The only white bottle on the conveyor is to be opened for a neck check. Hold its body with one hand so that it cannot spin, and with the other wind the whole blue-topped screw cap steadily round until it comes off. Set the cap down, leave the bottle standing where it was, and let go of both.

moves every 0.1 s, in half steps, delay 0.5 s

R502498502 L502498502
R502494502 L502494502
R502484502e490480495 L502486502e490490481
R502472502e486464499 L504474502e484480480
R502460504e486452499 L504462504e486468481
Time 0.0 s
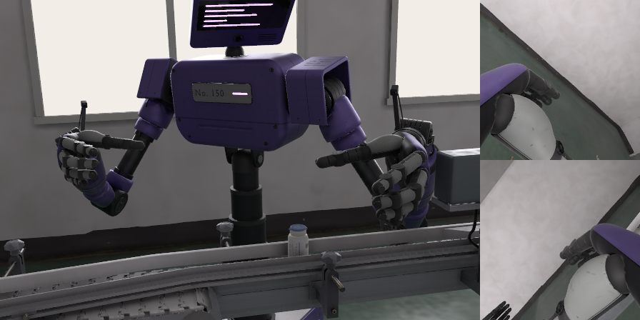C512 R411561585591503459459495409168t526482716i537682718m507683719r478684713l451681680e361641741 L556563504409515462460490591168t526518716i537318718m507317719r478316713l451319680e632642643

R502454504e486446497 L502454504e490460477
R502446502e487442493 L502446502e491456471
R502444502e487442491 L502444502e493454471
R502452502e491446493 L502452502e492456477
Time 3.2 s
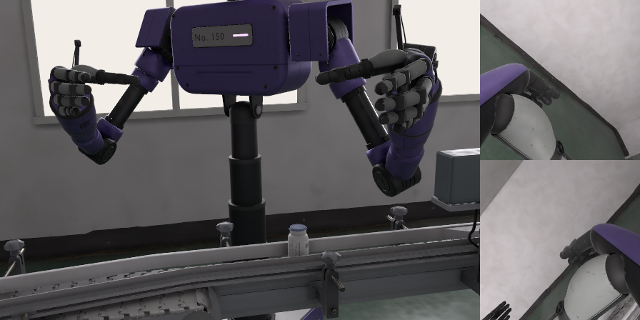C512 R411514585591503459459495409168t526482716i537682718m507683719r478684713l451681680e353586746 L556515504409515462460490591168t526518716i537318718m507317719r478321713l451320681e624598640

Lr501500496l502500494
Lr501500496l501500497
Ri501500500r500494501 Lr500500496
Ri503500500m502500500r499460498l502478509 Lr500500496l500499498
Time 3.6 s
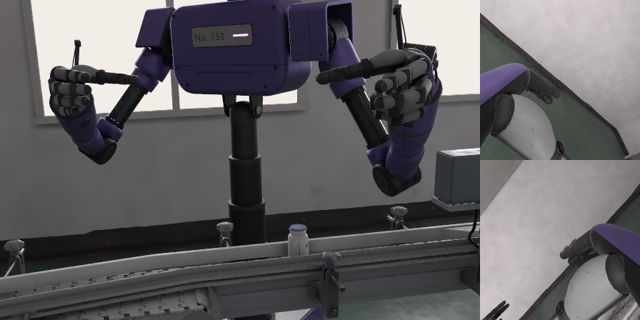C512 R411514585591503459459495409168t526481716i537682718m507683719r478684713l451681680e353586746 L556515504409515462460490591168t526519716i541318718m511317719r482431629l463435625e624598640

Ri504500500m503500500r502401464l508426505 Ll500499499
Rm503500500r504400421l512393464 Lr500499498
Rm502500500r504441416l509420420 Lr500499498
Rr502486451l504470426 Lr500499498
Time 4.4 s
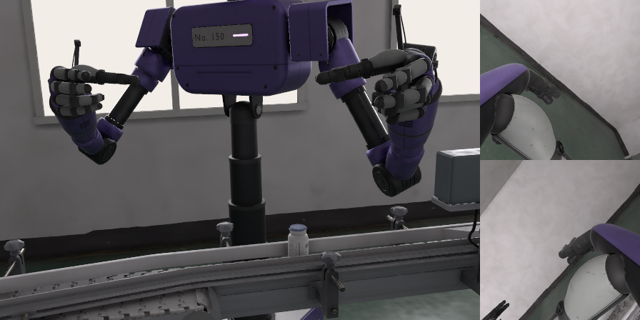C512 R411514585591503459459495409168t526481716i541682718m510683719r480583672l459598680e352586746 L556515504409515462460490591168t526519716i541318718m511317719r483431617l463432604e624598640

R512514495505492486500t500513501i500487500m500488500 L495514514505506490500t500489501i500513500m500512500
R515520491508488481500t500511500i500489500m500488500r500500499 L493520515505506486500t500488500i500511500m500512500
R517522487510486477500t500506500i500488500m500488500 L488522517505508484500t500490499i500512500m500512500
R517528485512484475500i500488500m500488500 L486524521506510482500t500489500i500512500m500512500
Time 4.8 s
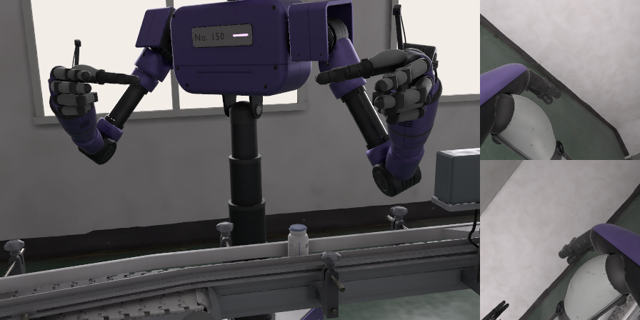C512 R411514585591503459459495409168t526481716i541682718m511683719r482569623l463567608e352586746 L556515504409515462460490591168t526519716i541318718m511317719r483430616l463432604e624598640

R521530486512484473500t500504498i500488500m500488500 L486528523508512479500t500488500i500512500m500512500
R523532486513482471500t500510500i500488500m500488500 L484532523508512477500t499488500i500512500m500512500
R525530486515482471500t500512500i500488500m500488500 L482532524506514476500t500489500i500512500m500512500
R523530486514484473500t500512500i500488500m500488500 L482534526506514474500t500490500i500512500m500512500
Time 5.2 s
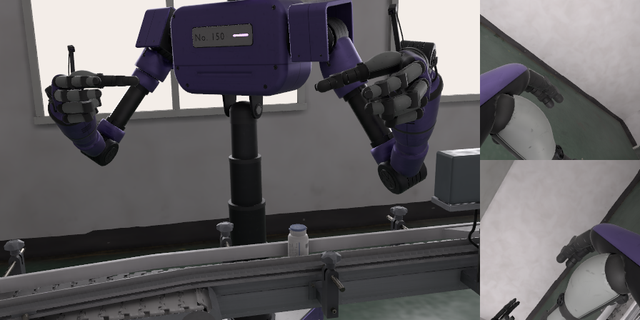C512 R414516584594494466466504406140t527498720i542663719m511667719r482570616l463569604e355588745 L554520507409524466463490592141t527503718i541337719m511333719r483430616l463432604e628596640

R523530486514484473500t500511500i500489500m500488500 L480534526506514474500t500490500i500512500m500512500
R527532486514484473500t500511500i500495500m500489500 L480534526506514474500t500490500i500512500m500512500
R527532486514484473500t500511500i500497500m500495500e523500468 L480536526506514474500t500490500i500505500m500512500
R527532486514482473500t500511500m500496500e497488472 L480536526504514474500t500490500i500504500m500505500
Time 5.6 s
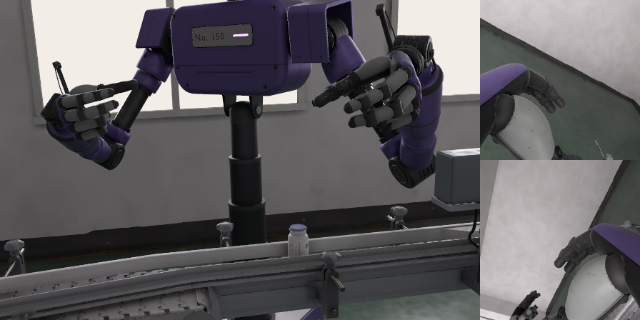C512 R417521581595478477480517403121t527503718i542648719m511652719r482570616l463569604e362591740 L551526511411538473467491594113t526489718i542352719m511348719r483430616l463432604e636590638

R525530486514482473500t499500500m500499500e493484469 L477534528504512474500t500501500i500501500
R525532486514484473500t500511499i499493499m500492499r500500497l500500498e513494467 L477534528504512474500t501490499i499508499m500506499r500499497l500500498
R527530488514484473500t500504500i500499500m501500500r500500499l500500501 L478534526504514474500t500496500i500501500m500502500r499500500l501500500
R529530489514482473500t500505500i500501500 L478536526502514474500t500495500i500499500r500500501l500500501
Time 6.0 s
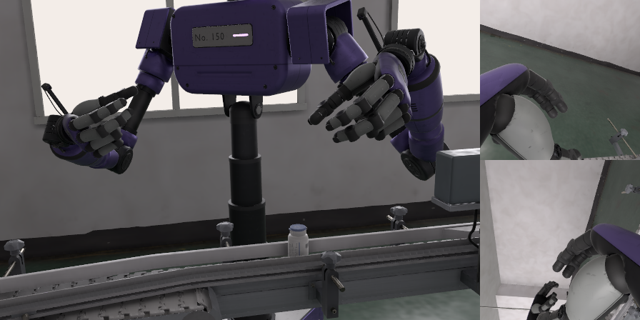C512 R422527578590459487500529404092t527518718i541634719m511637719r482570616l463569604e371595735 L546536517418555483475492596084t526476718i542368719m511364719r483430616l463432604e645583635

R529530489514482473500r500500501 L477534528502514476500
R529530489514484473500m500501500 L475536530502514476500
R529528491514484475500l501500500 L475536528500514476500l501500500
R529524491512484477500 L477536528500514476500
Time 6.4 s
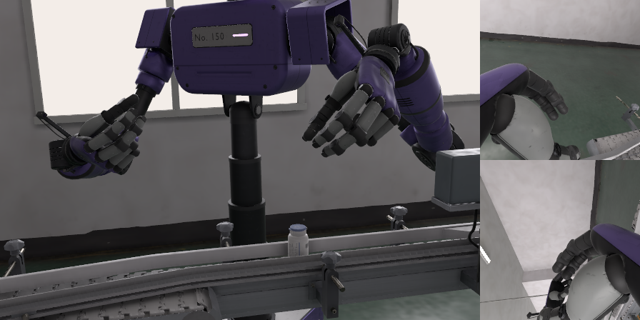C512 R428534575578438496524536410074t526529717i541630719m511630719r483570615l463569603e374595731 L541547524431572493483493598066t527466717i541375719m511373719r483429614l463432603e652575630

R525524490510484477500 L477536528500514476500
R523522492510486479500 L477536528498512476500
R521518494510488483500 L478536526498512478500
R520514496507490485500 L482536524498514478500
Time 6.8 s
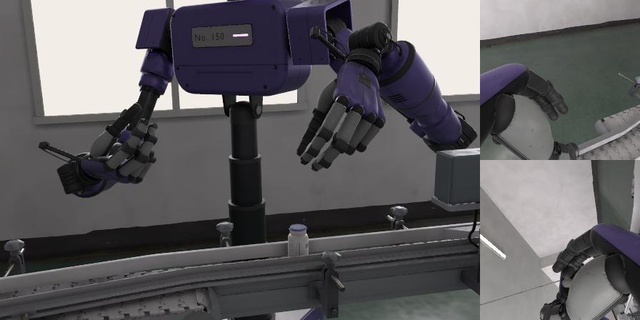C512 R433540572563422498544537418076t526531718i541633719m511633719r483570615l462568605e385597726 L537556530446584500491495599067t527465718i541372719m511371719r483430616l462432605e658566623

R518514498507490487500 L484534521498514480500
R516514497507492487500e507486468 L486532517498512482500
R512510497505492488500e497484470 L488530517497510484500
R510508499505494492500e495484469 L489532515497510488500e475488460
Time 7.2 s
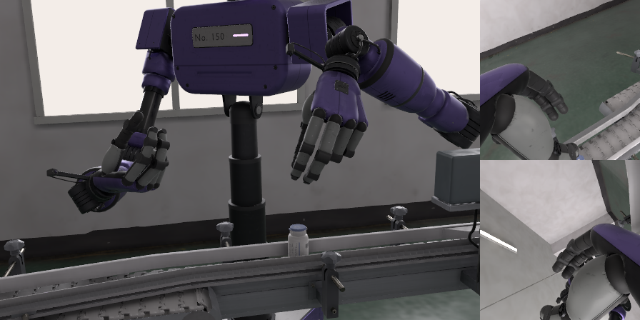C512 R437544570548412498560534428076t526531718i541633719m511633719r483570615l463569604e394598721 L532566536465593503499497600067t527465718i541372719m511371719r483430616l463432605e661554613

R508506499504496496500e492484473 L491536513499508490500e473504469
Re492484475 L493534511499506492500
R502498502 L493532509499506494500
L495530508499506494500
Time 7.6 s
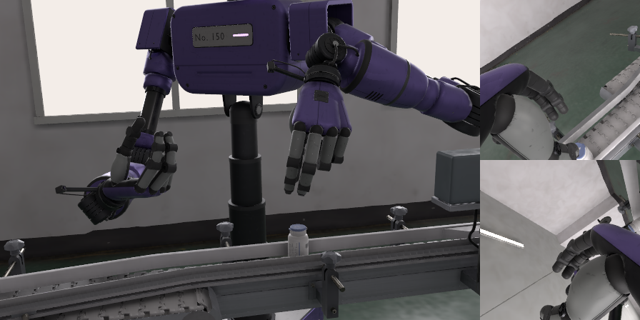C512 R439547569538408497568530433076t526531718i541633719m511633719r483570615l463569604e399599719 L530573539480598503506498600067t527465718i541372719m511371719r483430616l463432605e661543602

L497528506499506494500
L498524504498504496500
L500520504498504496500
L502516504498504496500
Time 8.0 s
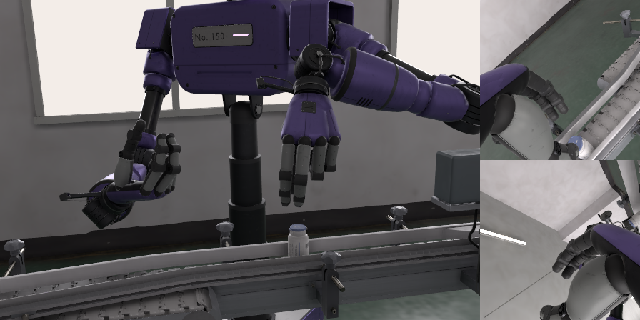C512 R440548568533406496572528436076t526531718i541633719m511633719r483570615l463569604e399598718 L528582542492600502512499599067t527465718i541372719m511371719r483430616l463432605e658540596

L502512502
L502506502500500500500
L504500502500500500500
hold
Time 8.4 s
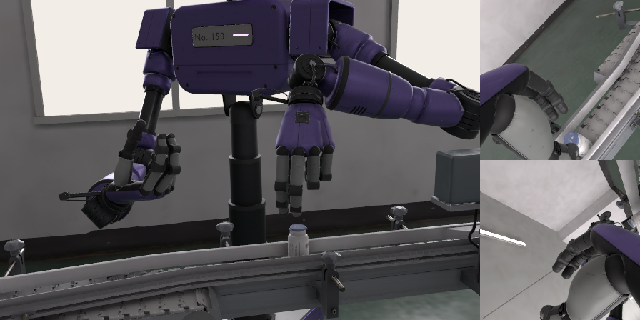C512 R440549568534406496571529436076t526531718i541633719m511633719r483570615l463569604e398598718 L527588542498600501516500599067t527465718i541372719m511371719r483430616l463432605e655543595

hold
hold
hold
R502496504 L504498502
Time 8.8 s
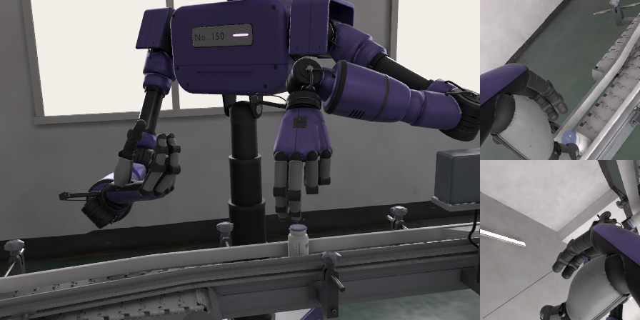C512 R440549568534406496571529436076t526531718i541633719m511633719r483570615l463569604e398598718 L527591543500600500517500599067t527465718i541372719m511371719r483430616l463432605e654544595

L506498503
R502496504
hold
hold
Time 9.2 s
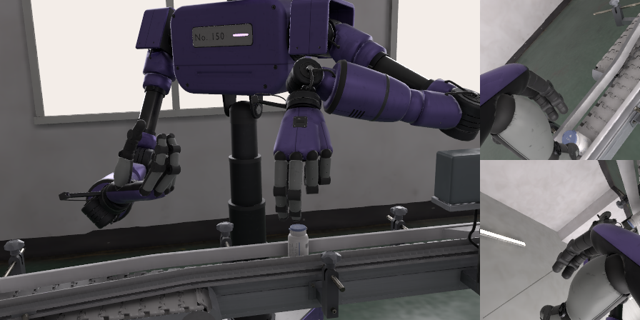C512 R440549568534406496571529436076t526531718i541633719m511633719r483570615l463569604e398598718 L527591543500600500517500598067t527465718i541372719m511371719r483430616l463432605e654544595

L516516501t500499500i500501500m500502500
L530536501t500496500r500500499l500500499
L530548501t501482497i499508499m500508498r500499496l500499497
L520548502t500497500i500501500m500501500r499500500l501500500
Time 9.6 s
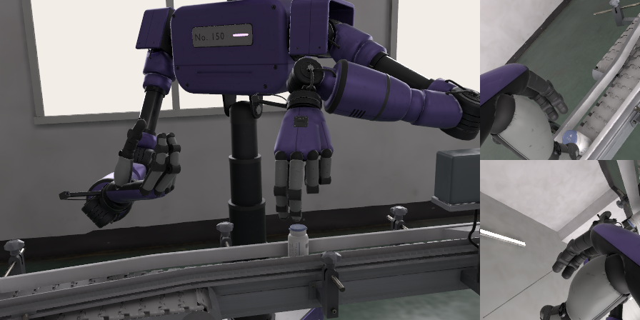C512 R440548568534406496571529436076t526531718i541633719m511633719r483570615l463569604e398598718 L528591543500600500517500598067t527465718i541372719m511371719r483430616l463432605e655544595

L512542503t501484497i499509499m500509498r500500498l501500498
L506532503t499507502i501499501m500499501r500500502l500501502
L504518502
hold
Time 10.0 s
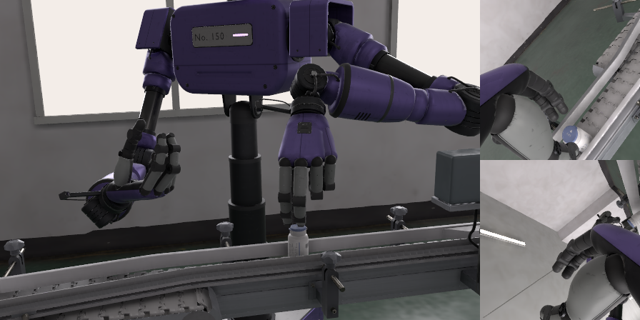C512 R440548568534406496572529436076t526531718i541633719m511633719r483570615l463569604e398598718 L530594543500600500518500598064t527463718i541373719m511373719r483430616l463432604e658542597

Li500499500
hold
Lt500494500i500505500m500504500
Lt500493500i500506500
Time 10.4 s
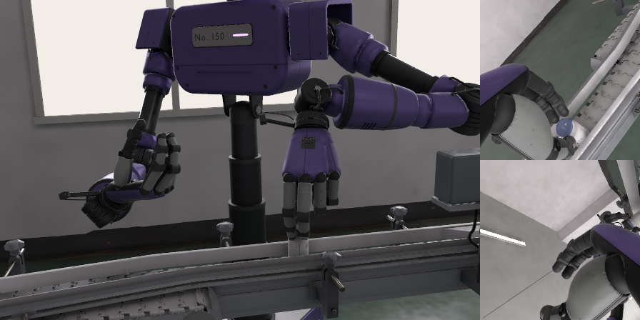C512 R440548568534406496571529436076t526531718i541633719m511633719r483570615l463569604e398598718 L532604542500600500518500598049t527454717i541378719m511379718r483430615l463432604e661542601

Lt500493500i500506500m500505500
Lt500494500i500506500m500505500
Lt500495500i500506500m500505500
Lt500495500i500506500m500505500
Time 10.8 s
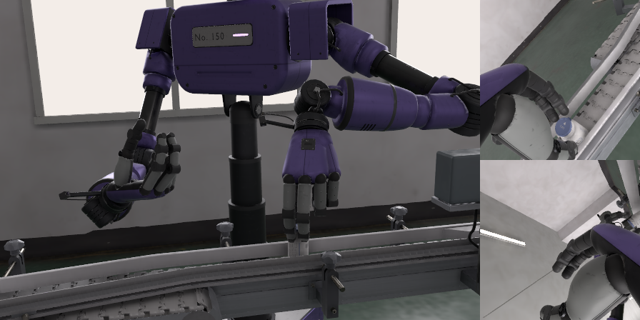C512 R440548568534406496571529436076t526531718i541633719m511633719r483570615l463569604e398598718 L532605543500600500517500598057t526460718i541376720m511376719r483429616l462432605e661542602

Lt500495500i500506500m500505500
Lt500499499i500501499m501505500
Lt500500499m501505500
Lm500505500
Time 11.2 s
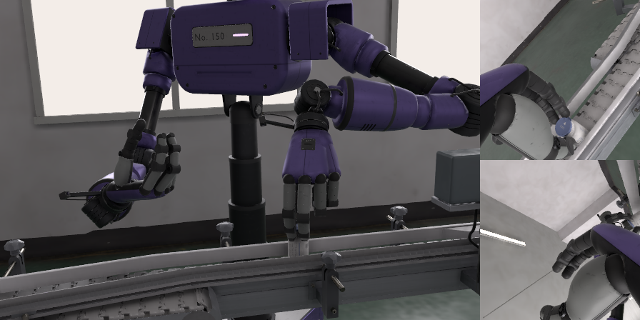C512 R440548568534406496571529436076t526531718i541633719m511633719r483570615l463569604e398598718 L532605542500600500517500598040t526450718i542385720m511383719r483429616l462432605e661542602

Lt500498500m499500500
Lt501493499i499502500m500500499r500500498l501499498
Lt501489497i499504499m500502498r500500495l501499495
Lt501488497i499506499m500505498r500500495l502499495
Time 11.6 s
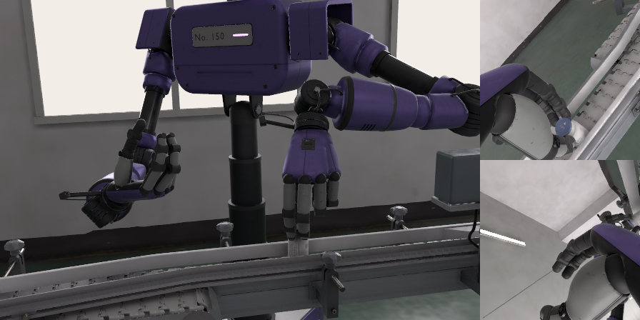C512 R440548568534406496571529436076t526531718i541633719m511633719r483570615l463569604e398598718 L532604542500600500517500598033t526448718i542388720m511390719r483429616l462432605e661542602

Lt500493498i500504499m500503499r500500495l501499496
Lt500494499r500500495l501499496
Lr500499495l501499496
Li499504499r499499495l500499496
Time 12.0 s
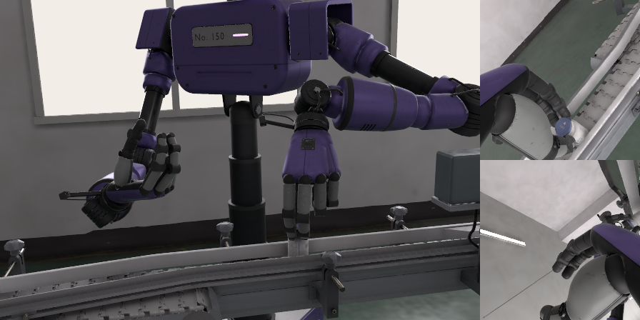C512 R440548568534406496571529436076t526531718i541633719m511633719r483570615l463569604e398598718 L532605542500600500517500598032t526447718i541388719m511390719r483429614l463431603e661542602

Lr499499495l500499496
L504494502
L504470502498504500500r500499496l500499496e488498481
L506440503498510500500
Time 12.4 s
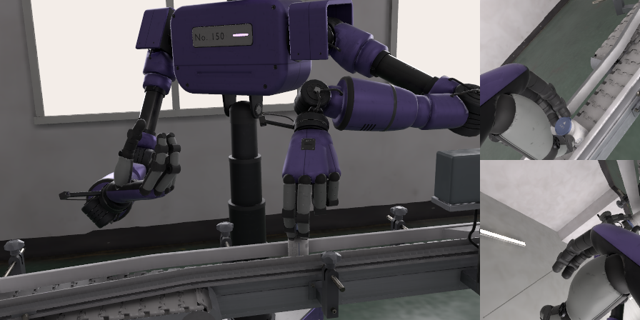C512 R440548568534406496571529436076t526531718i541633719m511633719r483570615l463569604e398598718 L532605542500600500517500598031t526447717i542388719m511390719r483429608l463430598e661542602

L506412503498514500500t501492498m500504499r500498497l500499497
L506396503498516500500t501491498i499505499r499498498l500499499
L506386503496518500500t501490498m500505499r499497499l500499499
L505382507496518500500m499505498r499497499e492466473
